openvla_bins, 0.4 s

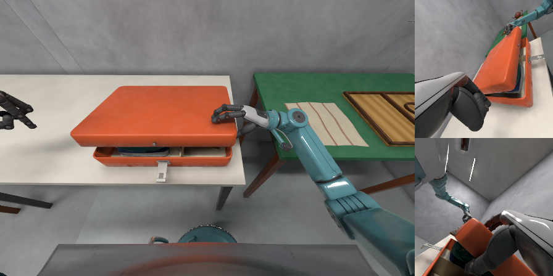R 49 -29 437, -86 38 35, -52 -59 -62, 81, tips 15 -1 124, 21 94 126, 4 94 125. L -471 -35 365, 12 47 87, -69 68 -27, 0, tips 21 -45 81, 17 -48 125, 6 -43 75. Base. Head 0 54. Camera 492, 0 -58 -81

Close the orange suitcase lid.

128 138 137 141 131 127 214 128 127 129 128 128 128 128 129 128 128 128 128 128 128 128 0 128 128 128 128 128 128 128 128 128 128 128 128 128 128
